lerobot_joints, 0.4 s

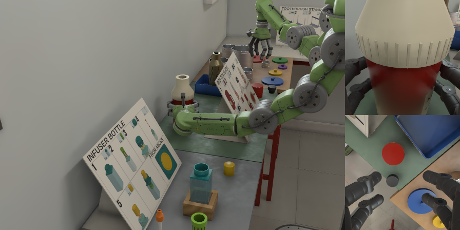R joints 48 13 80 19 62 -149 54, 419 -565 216, 0 1 -100, 77 -64 -1, 56, tips 19 -36 147, 18 36 147, -18 36 147, -18 -37 146. L joints -4 23 16 42 104 -75 16, 667 -63 109, 36 -91 -18, -93 -37 0, 84, tips 18 51 147, 18 -49 146, -18 -49 147, -18 50 146. Torso joints 715. Base. Camera 158 1351 815, 33 -83 -45, -93 -36 -2
{"right_j1.pos": 47.6, "right_j2.pos": 13.2, "right_j3.pos": 80.2, "right_j4.pos": 19.5, "right_j5.pos": 61.5, "right_j6.pos": -149.2, "right_j7.pos": 53.7, "right_grip.pos": 45, "right_thumb_x.pos": 18.6, "right_thumb_y.pos": -36.1, "right_thumb_z.pos": 146.9, "right_index_x.pos": 18.4, "right_index_y.pos": 36.2, "right_index_z.pos": 146.9, "right_middle_x.pos": -18.4, "right_middle_y.pos": 36.4, "right_middle_z.pos": 146.8, "right_ring_x.pos": -18.4, "right_ring_y.pos": -36.7, "right_ring_z.pos": 146.2, "left_j1.pos": -3.5, "left_j2.pos": 22.8, "left_j3.pos": 16.3, "left_j4.pos": 42.1, "left_j5.pos": 103.9, "left_j6.pos": -75.1, "left_j7.pos": 16.1, "left_grip.pos": 66, "left_thumb_x.pos": 18.3, "left_thumb_y.pos": 51.0, "left_thumb_z.pos": 146.5, "left_index_x.pos": 18.4, "left_index_y.pos": -48.8, "left_index_z.pos": 146.3, "left_middle_x.pos": -18.4, "left_middle_y.pos": -48.8, "left_middle_z.pos": 146.7, "left_ring_x.pos": -18.4, "left_ring_y.pos": 50.0, "left_ring_z.pos": 146.2, "t1.pos": 714.6, "forward.pos": 0.0, "left.pos": 0.0, "turn_left.pos": 0.0}

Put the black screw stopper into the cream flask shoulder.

{"right_j1.pos": 54.9, "right_j2.pos": 3.8, "right_j3.pos": 71.8, "right_j4.pos": 32.8, "right_j5.pos": 53.9, "right_j6.pos": -139.6, "right_j7.pos": 35.1, "right_grip.pos": 45, "right_thumb_x.pos": 18.5, "right_thumb_y.pos": -36.1, "right_thumb_z.pos": 147.0, "right_index_x.pos": 18.4, "right_index_y.pos": 36.1, "right_index_z.pos": 147.0, "right_middle_x.pos": -18.4, "right_middle_y.pos": 36.3, "right_middle_z.pos": 146.9, "right_ring_x.pos": -18.4, "right_ring_y.pos": -37.1, "right_ring_z.pos": 146.2, "left_j1.pos": -3.6, "left_j2.pos": 23.0, "left_j3.pos": 16.7, "left_j4.pos": 40.4, "left_j5.pos": 104.6, "left_j6.pos": -74.9, "left_j7.pos": 14.6, "left_grip.pos": 55, "left_thumb_x.pos": 18.1, "left_thumb_y.pos": 7.0, "left_thumb_z.pos": 137.6, "left_index_x.pos": 16.4, "left_index_y.pos": 8.2, "left_index_z.pos": 125.3, "left_middle_x.pos": -20.4, "left_middle_y.pos": 12.3, "left_middle_z.pos": 126.7, "left_ring_x.pos": -20.4, "left_ring_y.pos": -9.9, "left_ring_z.pos": 126.2, "t1.pos": 716.9, "forward.pos": 0.1, "left.pos": -0.1, "turn_left.pos": 0.0}
